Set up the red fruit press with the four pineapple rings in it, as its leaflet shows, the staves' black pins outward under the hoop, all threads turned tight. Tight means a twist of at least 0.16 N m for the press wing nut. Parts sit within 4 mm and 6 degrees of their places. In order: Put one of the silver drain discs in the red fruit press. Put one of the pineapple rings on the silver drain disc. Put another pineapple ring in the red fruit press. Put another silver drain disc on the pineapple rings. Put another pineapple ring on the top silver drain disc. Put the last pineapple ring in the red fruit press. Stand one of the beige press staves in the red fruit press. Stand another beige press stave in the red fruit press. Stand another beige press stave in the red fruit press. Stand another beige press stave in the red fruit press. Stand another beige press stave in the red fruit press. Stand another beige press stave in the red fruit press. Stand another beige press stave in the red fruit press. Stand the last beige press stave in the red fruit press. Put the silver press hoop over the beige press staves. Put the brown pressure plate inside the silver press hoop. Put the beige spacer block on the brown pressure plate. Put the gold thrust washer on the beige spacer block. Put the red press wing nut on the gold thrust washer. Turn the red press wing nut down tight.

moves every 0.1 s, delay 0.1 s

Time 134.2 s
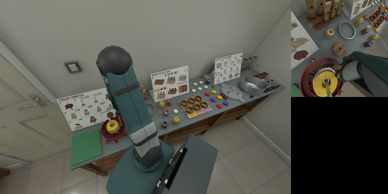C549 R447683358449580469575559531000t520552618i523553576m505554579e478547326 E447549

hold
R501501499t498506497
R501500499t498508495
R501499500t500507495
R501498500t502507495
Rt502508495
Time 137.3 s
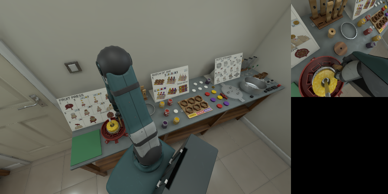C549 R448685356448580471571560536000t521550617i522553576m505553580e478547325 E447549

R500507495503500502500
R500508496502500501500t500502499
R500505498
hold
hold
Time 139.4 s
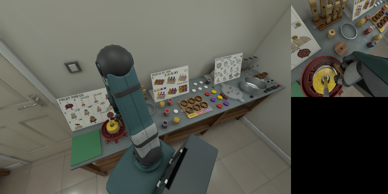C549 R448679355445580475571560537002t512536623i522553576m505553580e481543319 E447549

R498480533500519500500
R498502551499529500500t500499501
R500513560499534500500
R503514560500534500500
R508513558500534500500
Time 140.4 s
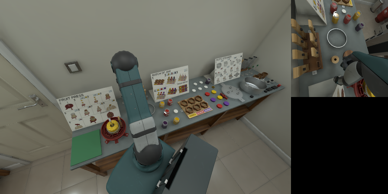C549 R456685415453580538562560450003t511534624i522553576m505553580e481563348 E447549

R524511549500529500500
R522509541501524500500
R516506528501517500500
R510504517501511500500
R505502509501506500500
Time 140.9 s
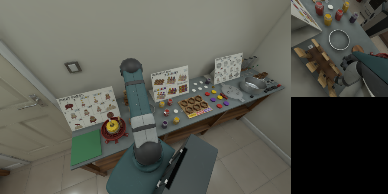C549 R467689435472580553538560429003t511534624i522553576m505553580e485575358 E447549

R502500504
R501500501500501500500
hold
hold
hold
hold
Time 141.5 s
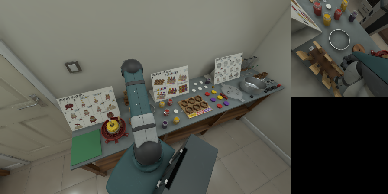C549 R467689436472580554537560429003t511534624i522553576m505553580e485576359 E447549

R499500499
hold
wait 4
R500509501
R499518501500499500500
R499523501
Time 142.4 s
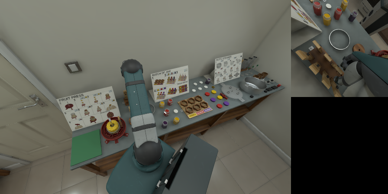C549 R467692436472580553537560429003t511535624i522553576m505553580e484578360 E447549

R499523501
R500518501
R500513500
R500507500
hold
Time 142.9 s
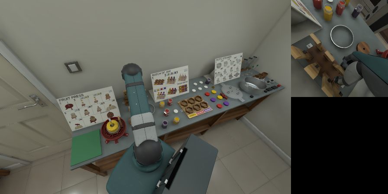C549 R467702436472580553537560429003t511535624i522553576m505553580e484584363 E447549

hold
hold
hold
Rt504485500
Rt504501500
Rt506521495
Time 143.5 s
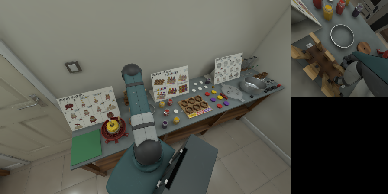C549 R467702436472580553537560429010t513528624i522553576m505553580e484584363 E447549

hold
hold
Rt502512495
Rt502512494
Rt502512494
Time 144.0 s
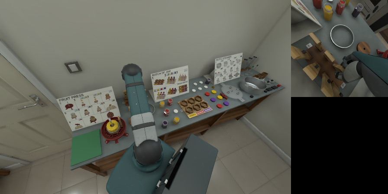C549 R467702436472580553537560429000t518550620i523554577m505554580e484584363 E447549

Rt502512494
Rt502511494
Rt502511494
hold
R500500500
R500495500
R500488501
R500483500
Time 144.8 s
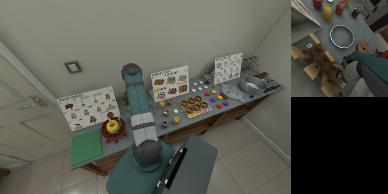C549 R467698436472580553537560429000t518552618i523555576m505554580e484582362 E447549

R499481498501499500500
R494476492501492500500
R487473483501483500500
R478476467501469500500
R472480455501457500500
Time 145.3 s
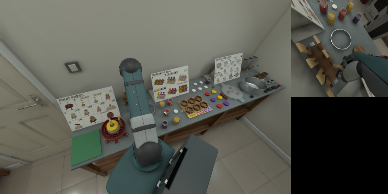C549 R461687428459579546554562443000t518552618i523555576m505554580e483570354 E447549

R471482448502451499500
R472483446502449499500
R475483444502448499500
R479483443503447499500
R482482442503446498500
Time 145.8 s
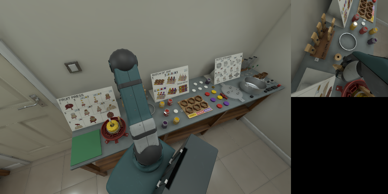C549 R446678396438579497578562514000t518552618i523555576m505554580e481553336 E447549

R485481441503445498500
R489481441503444497500
R492484442504444497500
R495499453503454498500
R498515467502468498500
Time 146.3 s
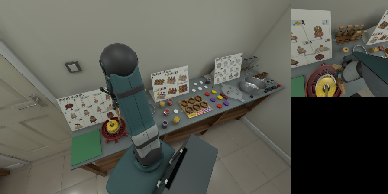C549 R443671365469583453531555577000t518552618i523555576m505554580e482543319 E447549

R498522484501483499500
R498519495
R499512499
R500506500
hold
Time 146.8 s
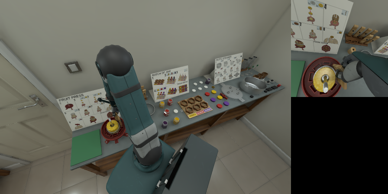C549 R443679360477584450520554582000t518552618i523555576m505554580e479545322 E447549

hold
hold
R499503500501499501500
R499507500502498501500
R501507499502498501500
R503505498
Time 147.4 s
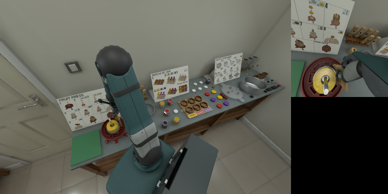C549 R443681360477584451518553583000t518552618i523555576m505554580e478546323 E447549

R504503498
R504503498
R502503499
R500503500
R499501501
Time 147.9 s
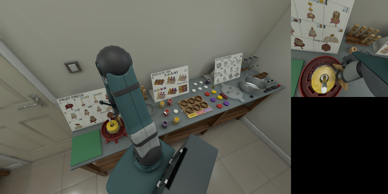C549 R444683359477585452518552583000t519552618i523555576m505554580e478547324 E447549

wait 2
R500500500
Rt500504498
Rt500507496
Rt500501500
R499501502498500499500t501500500i500499500
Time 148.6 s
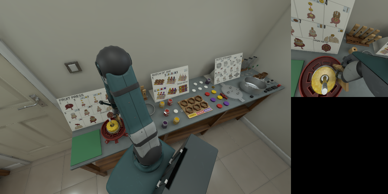C549 R443683360477585452518552583000t518552618i523554577m505554580e478547325 E447549

R497502503496500497500
R496504504495500497500t500502499
R496505503496500497500t499503499
R497507502497500498500t498503499
R498508501498500499500
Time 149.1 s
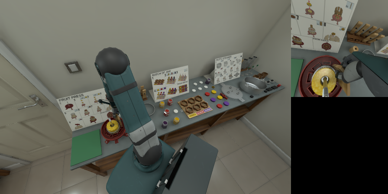C549 R442685361481582446520557579000t518550619i523554577m505553580e475550328 E447549

R499505500
hold
R500500500
hold
Rt501493503m500501500
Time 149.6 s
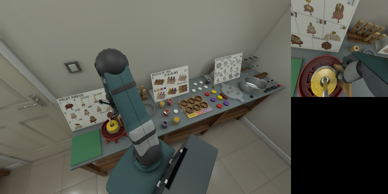C549 R442687361481582445520558579000t518550619i523554577m505554580e474551330 E447549

Rm500500501
Rt501493503m500499500
Rt501494502
Rt501496501m500500499
Rt500498500
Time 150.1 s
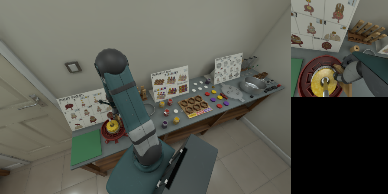C549 R442687361481582445520558579000t519540623i523554576m505553580e474551330 E447549

Rt500498500
Rt500498500
Rt500498500
Rt500498500
Rt500498500
Rt500498500
Rt500498500
R500499500t496498501
R500490500
R500479500
R499465504500504500500
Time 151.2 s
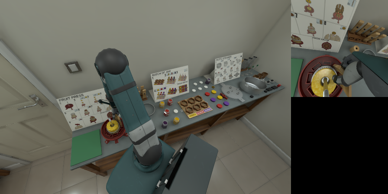C549 R442684361481582445520558579004t516534624i523554576m505553580e476548327 E447549

R498457512499512500500
R495465531498529500500
R492477549498544501500
R493484558498551501500
R496485559498552501500
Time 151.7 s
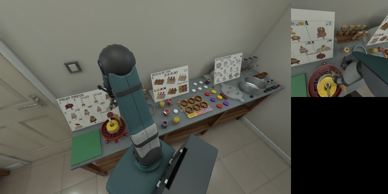C549 R438667378456580460555559559004t515534624i523554576m505553580e480546326 E447549

R500485558499552501500
R503486558499551501500
R505487559499550500500
R507492557499548500500
R509511550499543500500
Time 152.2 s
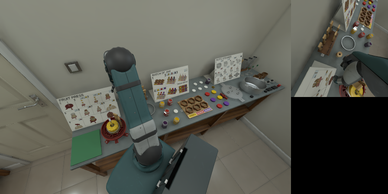C549 R439659415441580516577561480004t515534624i523554576m505553580e479555339 E447549

R510532544500538500500
R509545539500533500500
R510549536500531500500
R510546531501528500500
R509540527501524500500
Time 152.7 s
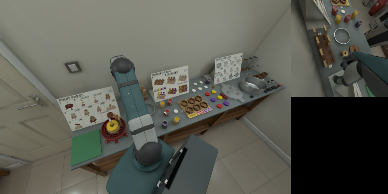C549 R444678435460580544554559440004t515534624i523554576m505553580e476577356 E447549

R507529519501517500500
R504518511501510500500
R502508506501505500500
R501504502
R500502501500501500500
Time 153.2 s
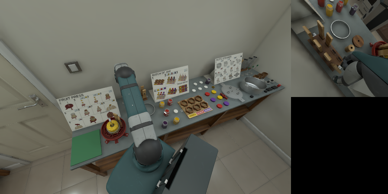C549 R448689443471580552539560430004t515534624i523554576m505553580e475587361 E447549

R500501500
hold
hold
R500509500
R500518501
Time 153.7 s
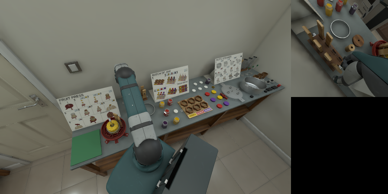C549 R447691443471580552538560430004t515534624i523554576m505553580e475589362 E447549

R500523501
R500522501501500500500
R499518501
R499513500
R500507500
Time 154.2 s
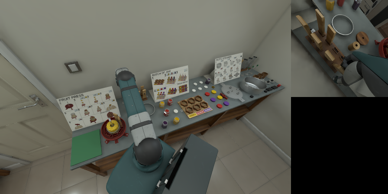C549 R447702444471580553538560430004t515534624i523554576m505553580e474596364 E447549

hold
hold
hold
Rt500487500
Rt500502500
Rt503523494
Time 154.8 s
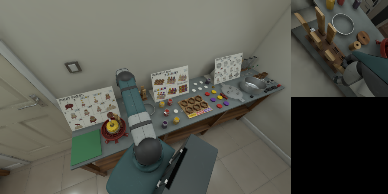C549 R447702444471580553538560430010t515529624i523554576m505553580e474596364 E447549

hold
hold
Rt502514494
Rt503513493
Rt502513493m500499500
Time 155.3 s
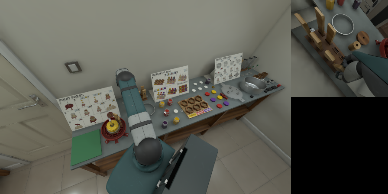C549 R447702444471580553538560430000t517551619i523555577m505555580e474596364 E447549

Rt502513493i500499500
Rt502513493
hold
hold
R499495500
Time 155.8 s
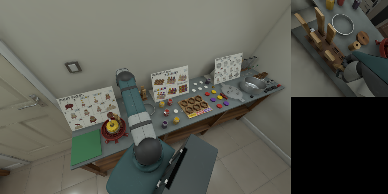C549 R447702444471580553538560430000t518553618i523555576m505555580e474596364 E447549

R499489500
R500484500
R500481499500499500500
R500476494500496500500
R499471486500492500500
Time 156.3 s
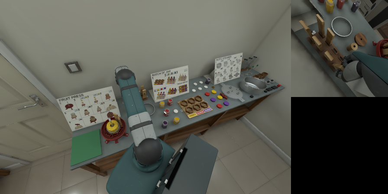C549 R447693443470580552540560431000t518553618i523556576m505555580e475589362 E447549

R498470468500482500500
R496473452499473500500
R496475444499467500500
R497475443499464500500
R497474444498461500500
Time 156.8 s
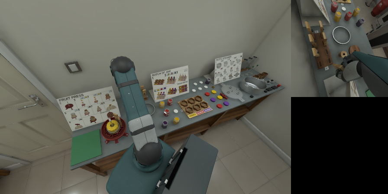C549 R445678418448580531568560459000t518553618i523556576m505555580e477563347 E447549

R496473445498459499500
R495472446498456500500
R495470448498452500500
R495467450498448500500
R494465452498446500500
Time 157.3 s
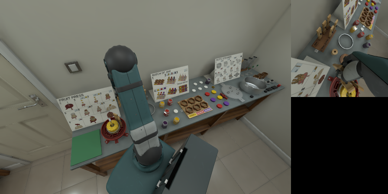C549 R442660384445580475574560531000t518553618i523556576m505555580e482546326 E447549

R494465456498444500500
R493468461498443500500
R490477468498443500500
R487488475497443500500
R482499484497443500500
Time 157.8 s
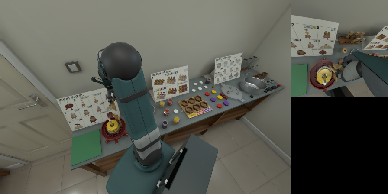C549 R439649366489578439518562576000t518553618i523556576m505555580e485540314 E447549

R479511491498446501500
R481532496498457501500
R486551499499471501500
R492556501499484500500
R496551502500494500500
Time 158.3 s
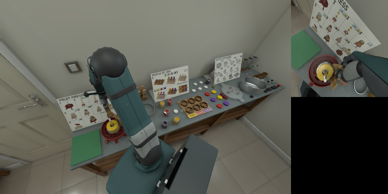C549 R433667363531576443466565568000t518554618i523556576m505555580e472549324 E447549

R499537501
R500523500
R500512500
R500505500
hold
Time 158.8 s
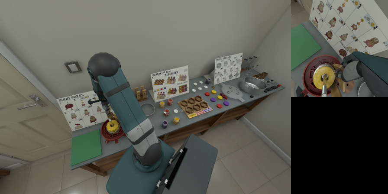C549 R432679363531576443465564568000t518554618i523556576m505555580e468554329 E447549

hold
hold
R500504501500498500500
R499507502500496500500
R498507501
R498505499
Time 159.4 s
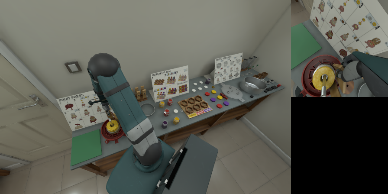C549 R432681363532577444463564567000t518554618i523556576m505555580e466555331 E447549

R498503498
R497503499
R498503500
R500503500
hold
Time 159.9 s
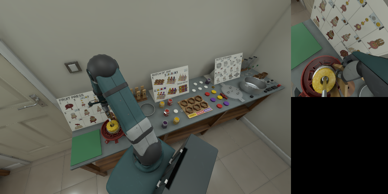C549 R431683363533577444463564567000t518553618i523556576m505555580e465556331 E447549

R501500500
hold
hold
R502501499502500502500t500500499
R504502497503500503500t500499500i500499500m500499500
R505503497504500503500
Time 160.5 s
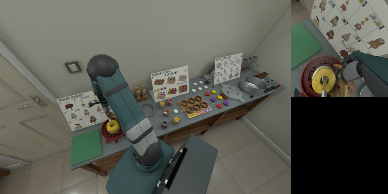C549 R432683363531578446462562568000t518552618i523555577m505554580e466555330 E447549

R505506497504500503500
R503508498503500502500
R502508499t498501499
R501505499
R500502499500500500500
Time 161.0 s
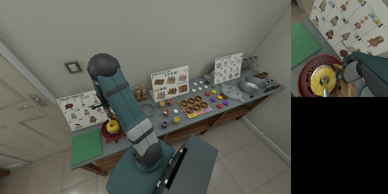C549 R433687362528582450459558571000t518550619i523555576m505554580e467555330 E447549

hold
hold
Rt501494502
Rt499495502
Rt499495502
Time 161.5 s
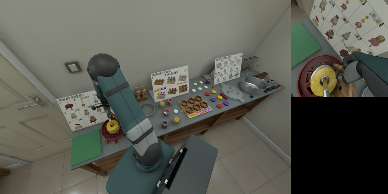C549 R433687362528582450459558571000t517546620i523555576m505554580e466555330 E447549

Rt499496502
Rt500496501
Rt500497501
hold
Rt500498500
Rt500498500
Rt500498500
